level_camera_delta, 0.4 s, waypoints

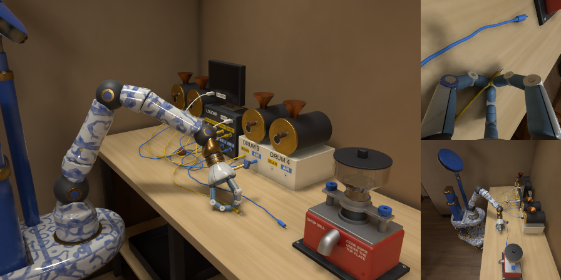R 69 591 1005, 35 79 -51, -49 -31 -82, 10, tips 0 -13 132, 12 7 133, -11 7 132. Base. Camera 599, 0 34 94, 100 1 0

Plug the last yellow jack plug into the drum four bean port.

R501504499500500500490t500503499i496498498m504497499 B500500500
